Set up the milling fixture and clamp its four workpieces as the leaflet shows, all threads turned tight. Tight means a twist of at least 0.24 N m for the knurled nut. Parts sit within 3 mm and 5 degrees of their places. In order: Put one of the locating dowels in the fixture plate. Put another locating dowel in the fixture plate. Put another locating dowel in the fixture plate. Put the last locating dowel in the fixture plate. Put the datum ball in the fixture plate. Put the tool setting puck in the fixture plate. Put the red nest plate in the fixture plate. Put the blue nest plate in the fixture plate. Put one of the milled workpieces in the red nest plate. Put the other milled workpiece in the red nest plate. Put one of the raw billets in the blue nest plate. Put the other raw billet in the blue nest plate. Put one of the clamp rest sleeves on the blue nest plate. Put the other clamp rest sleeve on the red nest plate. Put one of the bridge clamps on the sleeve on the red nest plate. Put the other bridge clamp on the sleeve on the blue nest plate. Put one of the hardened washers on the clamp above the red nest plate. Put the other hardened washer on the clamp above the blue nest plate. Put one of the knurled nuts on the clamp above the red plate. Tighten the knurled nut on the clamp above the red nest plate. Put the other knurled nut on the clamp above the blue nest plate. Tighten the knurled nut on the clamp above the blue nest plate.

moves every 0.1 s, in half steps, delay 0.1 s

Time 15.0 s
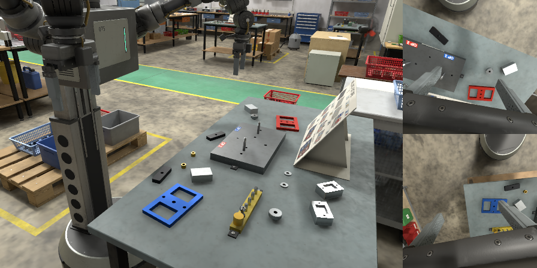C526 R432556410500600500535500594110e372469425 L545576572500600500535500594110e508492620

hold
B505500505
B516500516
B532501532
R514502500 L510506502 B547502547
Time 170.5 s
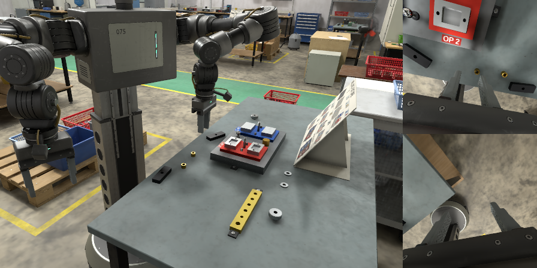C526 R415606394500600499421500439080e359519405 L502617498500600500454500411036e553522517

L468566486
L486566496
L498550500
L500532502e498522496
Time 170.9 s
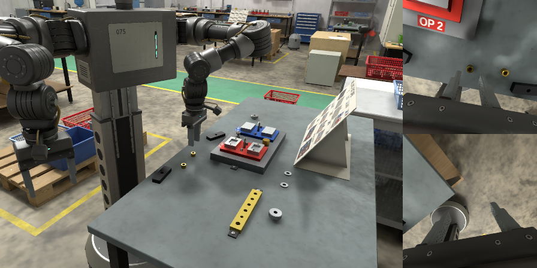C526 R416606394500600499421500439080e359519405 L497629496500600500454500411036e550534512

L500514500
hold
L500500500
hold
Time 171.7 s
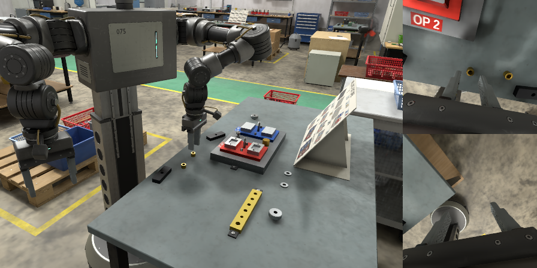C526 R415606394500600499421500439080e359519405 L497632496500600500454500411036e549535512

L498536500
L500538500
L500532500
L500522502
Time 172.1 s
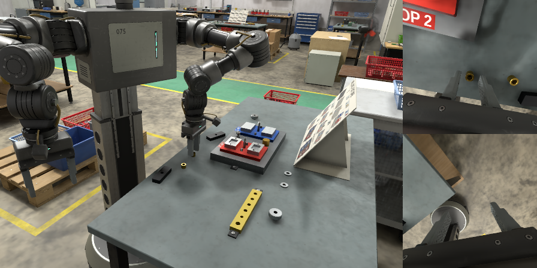C526 R416606394500600499421500439080e359519405 L497639496500600500454500411036e549542512

hold
hold
hold
L500500500500500500464
hold
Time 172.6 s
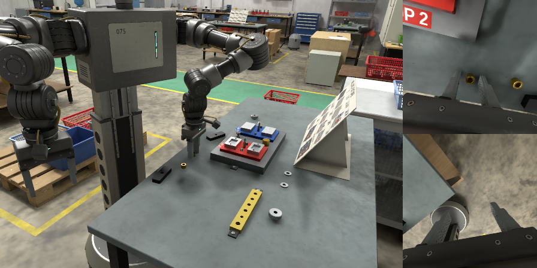C526 R415606394500600499421500439080e359519405 L497640496500600500454500411035e549543512

hold
hold
hold
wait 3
L500486500
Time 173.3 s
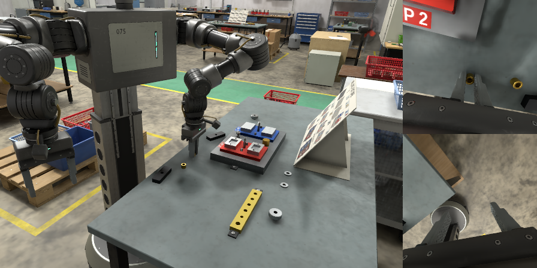C526 R415606394500600499421500439080e359519405 L497640496500600500454500411016e549543512

L502472502
L516450508
L532436518
L558440534
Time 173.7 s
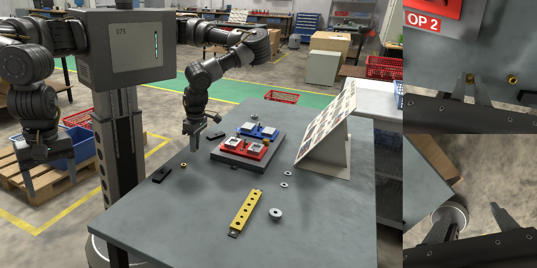C526 R415606394500600500421500439080e359519405 L500631498500600500454500411016e552535515

L580456546
L594470554e568462596
L598476556
L598476554
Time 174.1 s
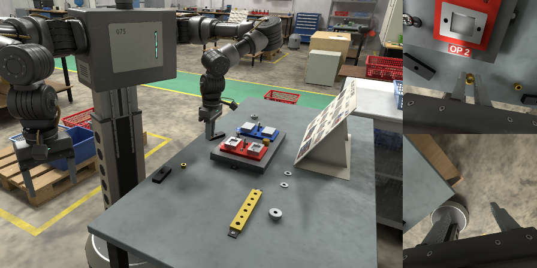C526 R416606394500600499421500439080e359519405 L518624508500600500454500411016e565527533

L598476554
L598476554
L598478556
L598478556e523482620
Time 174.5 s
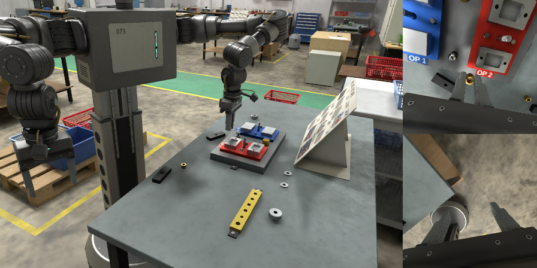C526 R415606394500600500421500439080e359519405 L535620517499600500454500411016e573524552

L598478554e515482616
L594478554e507488608
L590482552e502494596
L580488544
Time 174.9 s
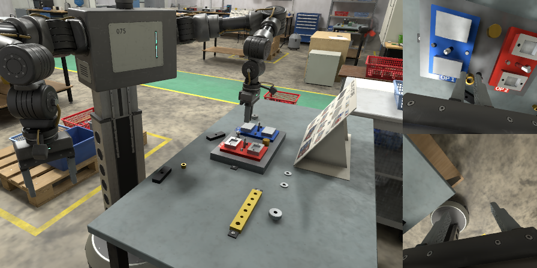C526 R416606394500600499421500439080e359519405 L557615530499600500454500411016e577521582

L566498536
L542508524
L522514512
hold
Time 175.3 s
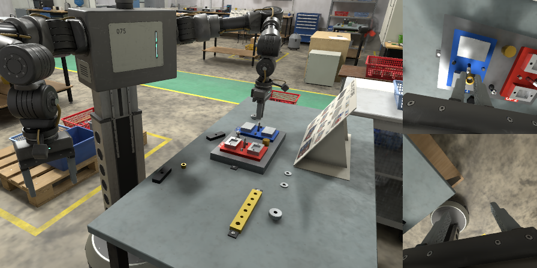C526 R416606394500600499421500439080e359519405 L566616535499600500454500411016e577523590

hold
hold
hold
L500504500
L502510500
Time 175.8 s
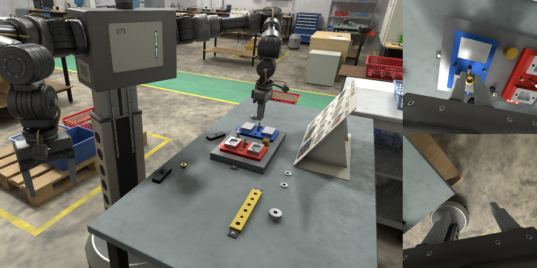C526 R415606394500600499421500439080e359519405 L567616535500600500454500411016e577523590

L500514500
L500514500
L500512500
L500510500
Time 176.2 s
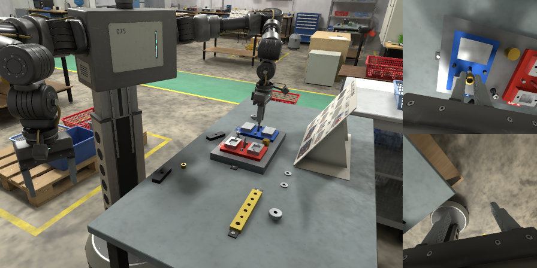C526 R416606394500600499421500439080e359519405 L567619535500600500454500411016e577524589

hold
hold
hold
L500506500
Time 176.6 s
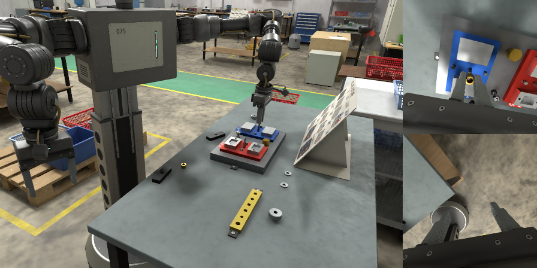C526 R416606394500600499421500439080e359519405 L567620535500600500454500411016e577525589

L500516500
L500528500
L500534500
L500534500
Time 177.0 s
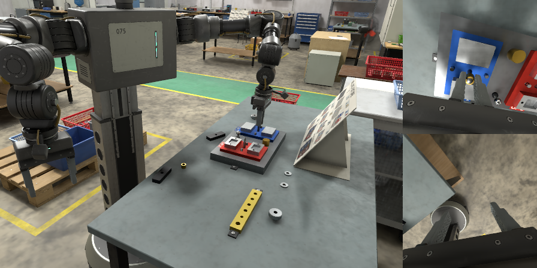C526 R416606394500600499421500439080e359519405 L567625535500600500454500411016e578528588

L500528502
L498520500
L498514500
hold
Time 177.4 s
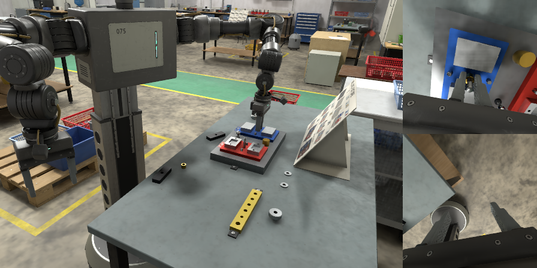C526 R416606394500600499421500439080e359519405 L567630535500600500454500411016e578531587

hold
hold
L500500500500500500510
L500500500500500500507
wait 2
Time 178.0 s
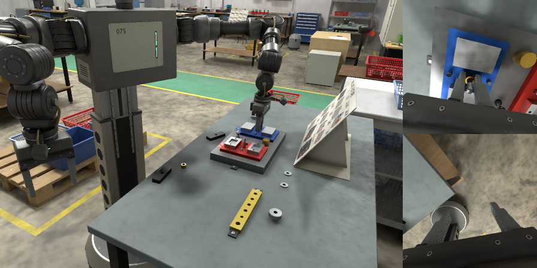C526 R415606394500600499421500439080e359519405 L567630535500600500454500411025e578531587

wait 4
L500488500
L500474500
L500456500e498472510
L498446500e496464506
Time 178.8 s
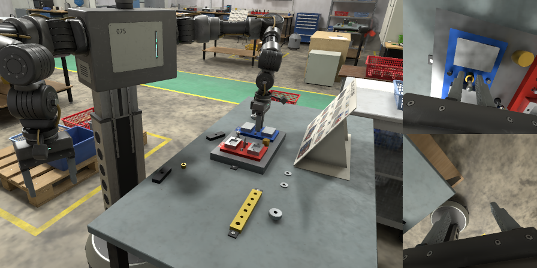C526 R416606394500600499421500439080e359519405 L567627535500600500454500411023e577528588

L492440496
L482446488500500500513
L458466466
L432488446
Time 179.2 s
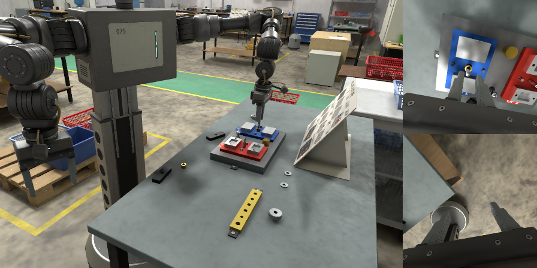C526 R415606394500600499421500439080e359519405 L564615534500600499454499411026e577522586

L416506434
L412512430e493498386
L412516432e487500384
L412516434e477504380
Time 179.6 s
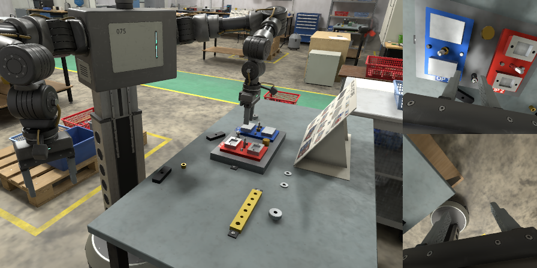C526 R416606394500600499421500439080e359519405 L548616520500600500454500411036e576521564

L412516434
L412516432
L412516432
L412516432
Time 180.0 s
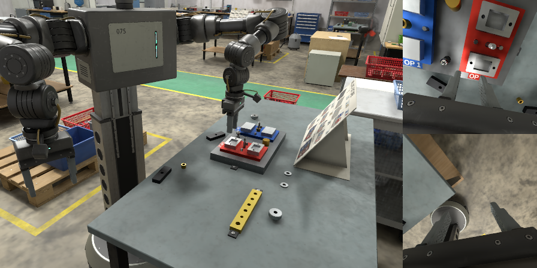C526 R416606394500600499421500439080e359519405 L530620507500600500454500411036e569524540

L412516432
L412514432e436510400
L414516434
L414516434
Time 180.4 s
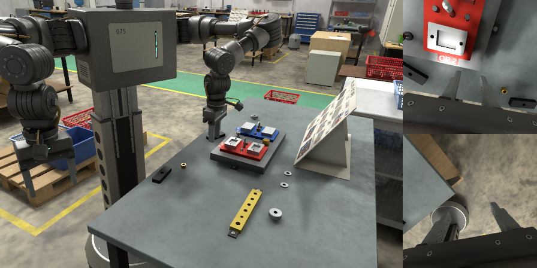C526 R416606394500600499421500439080e359519405 L512623493500600500454500411036e556527519

L414516434
L418516438
L432520448
L448524460
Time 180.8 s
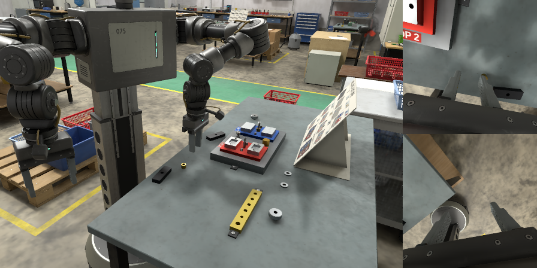C526 R415606394500600499421500439080e359519405 L495627480500600500454500411036e541532505

L468522474
L484520488
hold
L500504500
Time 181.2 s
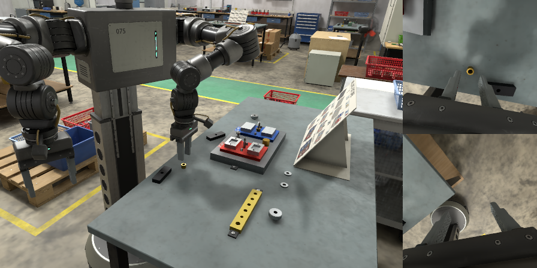C526 R415606394500600499421500439080e359519405 L489631475500600500454500411036e537535501

hold
hold
L500512500
L500524502
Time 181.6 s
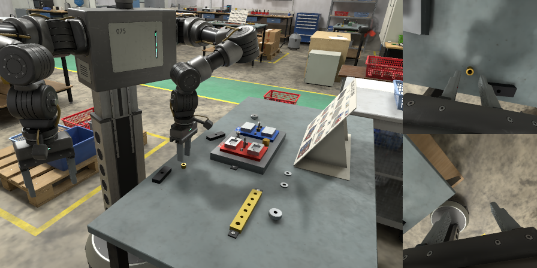C526 R415606394500600499421500439080e359519405 L489632475500600500454500411036e537536501

L500536502
L498538502e492526496
L498532500e492520496
L500522500e496510498
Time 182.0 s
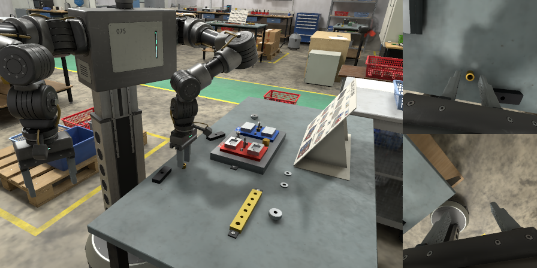C526 R416606394500600499421500439080e359519405 L489639475500600500454500411036e535541501

L500510500e496506498
L502504500e500502500
Le500502500
L502500502500500500464
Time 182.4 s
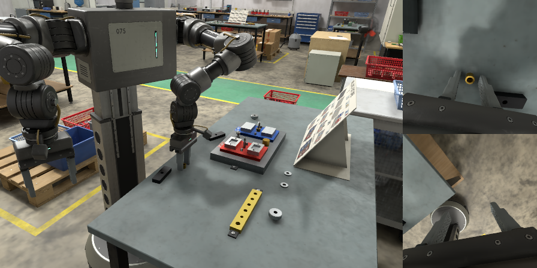C526 R415606394500600499421500439080e359519405 L489641475500600500454500411036e535542501

L500498500
hold
hold
hold
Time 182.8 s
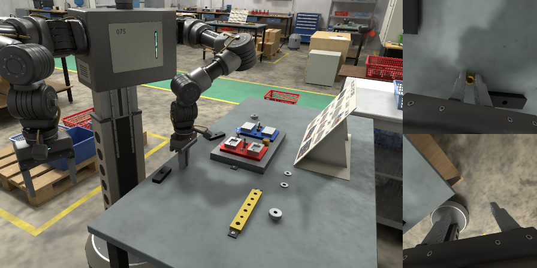C526 R415606394500600499421500439080e359519405 L489640475500600500454500411017e535542501

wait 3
L500488502
L502474502
L512454504
L526440510
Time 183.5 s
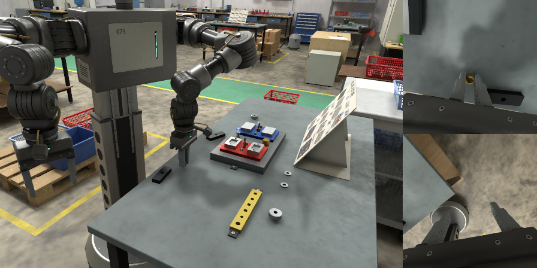C526 R415606394500600499421500439080e359519405 L489637475500600500454500411017e536540501

L552438520
L574448530
L590460534
L596468536
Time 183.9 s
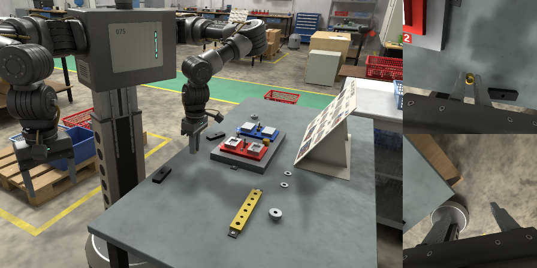C526 R415606394500600500421500439080e359519405 L503625480500600500454500411017e548529511

L598472536e566468574
L596474536e558468574
L596472536
L596474536
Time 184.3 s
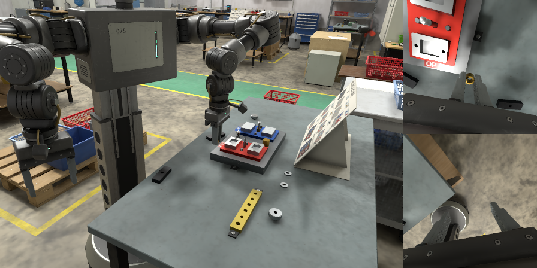C526 R415606394500600499421500439080e359519405 L523619488500600500454500411017e561523527

L596474536
L590478534
L576486530
L560496524
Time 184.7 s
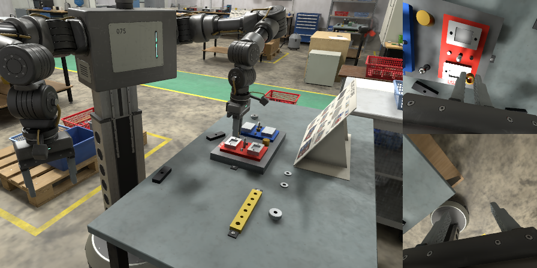C526 R416606394500600499421500439080e359519405 L541615495500600500454500411017e569520542

L538506514
L520510506
L508510502
L502504500
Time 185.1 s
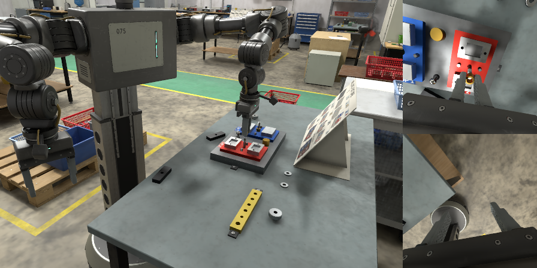C526 R416606394500600499421500439080e359519405 L546616497500600500454500411017e571521546

hold
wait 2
L498504500
L498510500
L500514500
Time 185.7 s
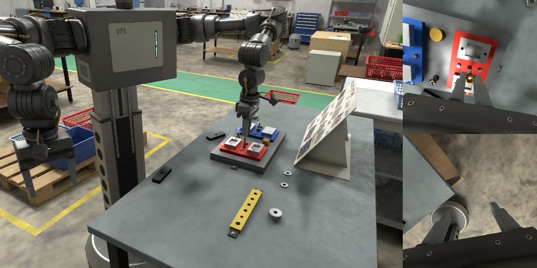C526 R415606394500600499421500439080e359519405 L546617496500600500454500411017e571522545

L500512500e496502492
L500510500
L500508500
L500506502
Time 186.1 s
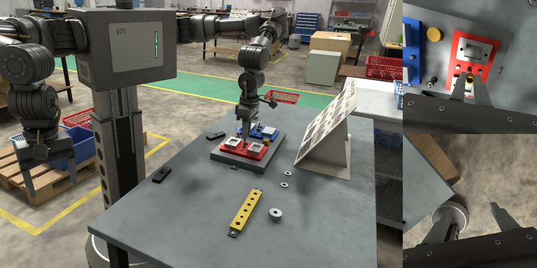C526 R415606394500600499421500439080e359519405 L546620496500600500454500411017e570522545

hold
hold
hold
L500508500
L500518500
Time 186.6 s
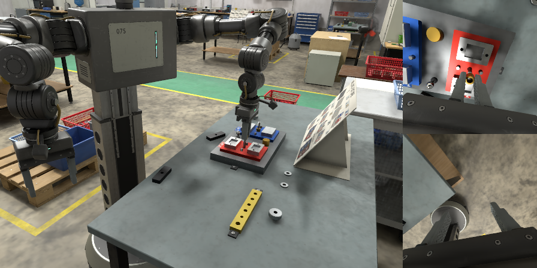C526 R416606394500600499421500439080e359519405 L546620497500600500454500411017e571523545

L500528500
L500534500
L500532500
L500528500
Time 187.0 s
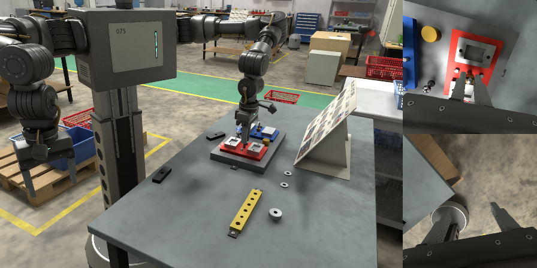C526 R416606394500600499421500439080e359519405 L546626496500600500454500411017e571528544

L500520500
L500514500
hold
hold
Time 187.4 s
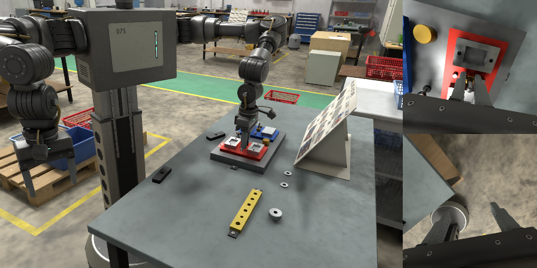C526 R415606394500600499421500439080e359519405 L546630496500600500454500411017e571530543

hold
L500500502500500500510
L500500502500500500506
hold
L500500500
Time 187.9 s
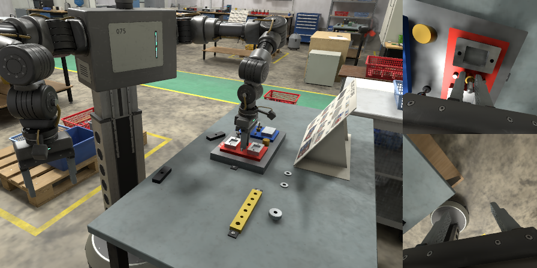C526 R415606394500600499421500439080e359519405 L546630497500600500454500411023e571530543

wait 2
L498488500
L500472500
L500454500
L498444500
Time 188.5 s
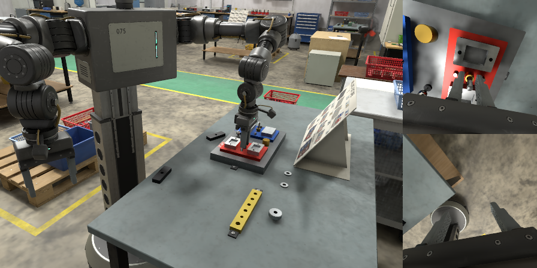C526 R416606394500600499421500439080e359519405 L546628497500600500454500411023e571528544

L494440498500504500500
L486444494500508500525
L468464484500518500500e484468476
L448486476502530500500
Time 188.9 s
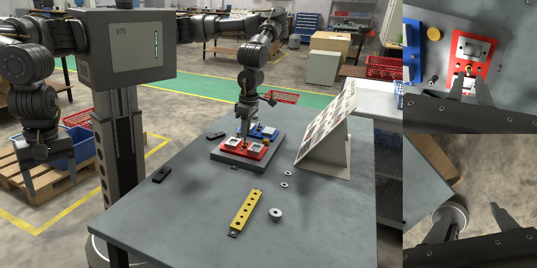C526 R416606394500600499421500439080e359519405 L544615496500600499450499413023e569519543

L434504468502538500500
L428510466500540500500
L430514466500538500500
L430514468500538500500
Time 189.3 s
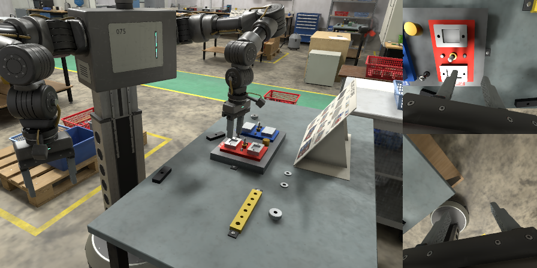C526 R415606394500600500421500439080e359519405 L531616489500600500430500429048e563519531

L430514468500540500500
L428514468500540500500
L428514466500540500500e450504438
L430514466500540500500e450502442
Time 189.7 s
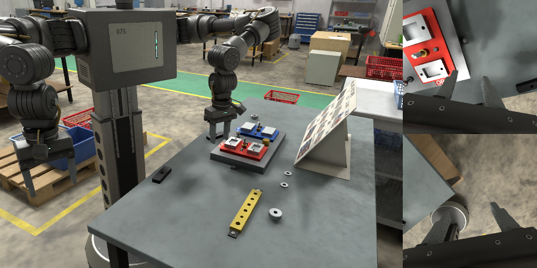C526 R416606394500600499421500439080e359519405 L517618483500600500413501451048e554521518

L430512466498540500500
L430512466498540502500
L430514468500540500500
L430514468500538500500
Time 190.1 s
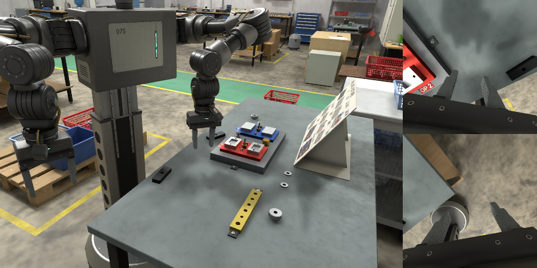C526 R415606394500600499421500439080e359519405 L503621476500600500403500477048e543523507

L430514468500538500500
L430512466500540500500
L430514468500540500500
L430514468498538500500
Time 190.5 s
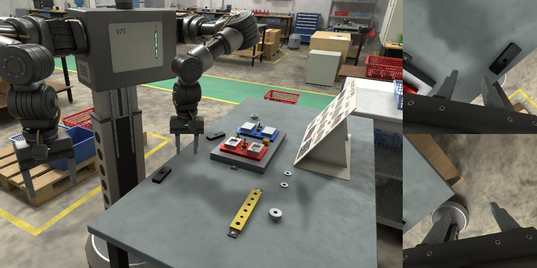C526 R415606394500600499421500439080e359519405 L488624469501600500400501505048e530525498

L434514470498536500500
L442512472500532500500e440500472
L452516476500528500500
L464518482500520500500
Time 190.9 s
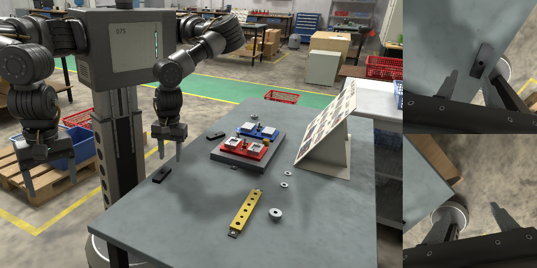C526 R415606394500600499421500439080e359519405 L475627463501600500404500529048e517527492

L478522490500512502500
L490518496498506502500
L498512500
hold
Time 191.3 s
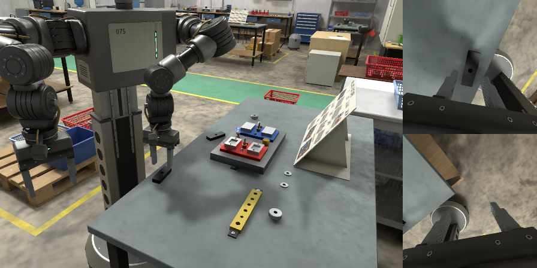C526 R415606394500600499421500439080e359519405 L471631461500600500407500537048e514529490

L500500500500500500500
hold
hold
L500512500
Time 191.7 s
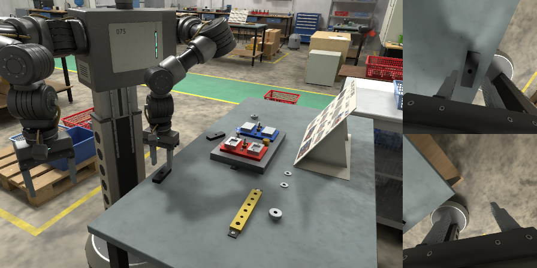C526 R415606394500600499421500439080e359519405 L471631461500600500407500537048e514529490

L500526500
L500536500
L500538500e498538498
L500532500e502542500
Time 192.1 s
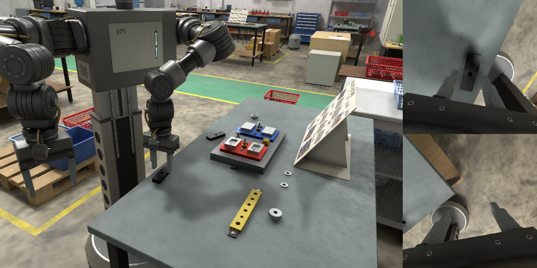C526 R415606394500600499421500439080e359519405 L471636461500600500407500537048e514535490

L500522500e504534502
L500512502
hold
L500500500
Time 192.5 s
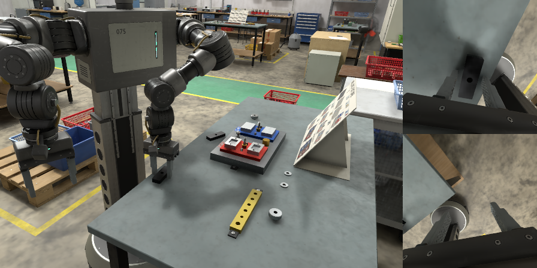C526 R416606394500600499421500439080e359519405 L471641461500600500407500537048e514539490

L500498500500500500460
L500498500500500500460
L500500500500500500460
L500500500500500500466
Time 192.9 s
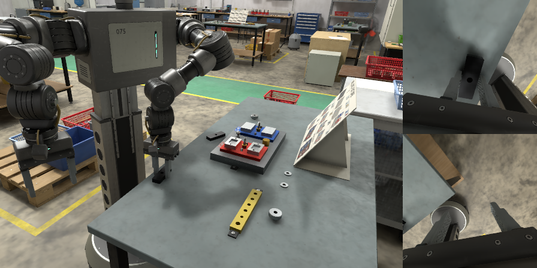C526 R415606394500600499421500439080e359519405 L471640461500600500407500537030e514539490

hold
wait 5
L500488500
L502472502500498500500
L510450504500494500500
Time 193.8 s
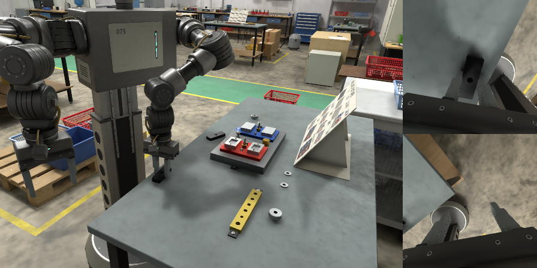C526 R415606394500600500421500439080e359519405 L471638461500600500407500537029e515538490

L520434510500488500500
L540440520500478500500
L556458530500468500500
L568476534502464500500
